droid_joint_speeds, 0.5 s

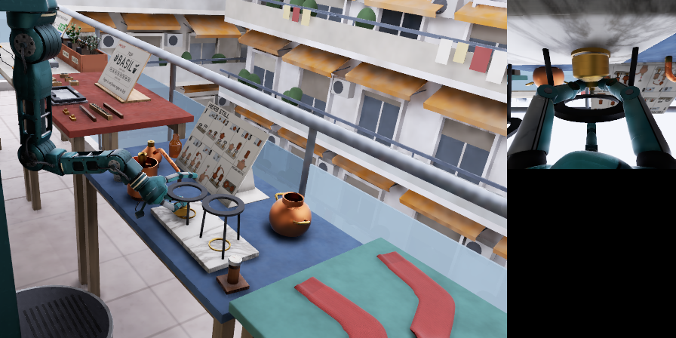R joints 47 -10 112 -1 -52 -85, 430 -238 85, 89 -2 -46, 26 85 46, 66, tips 0 -19 152, 17 10 156, -73 42 152. Torso joints 633. Base. Camera -281 -1400 822, 60 69 -41, 78 -61 11

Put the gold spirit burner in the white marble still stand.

[-0.02, 0.06, -0.11, 0.06, 0.03, 0.05, 0.66, 0.000, 0.000, 0.000, 0.000, 0.000, 0.000, 0.000, 0.000, 0.000, 0.000, 0.000, 0.000, 0.000]
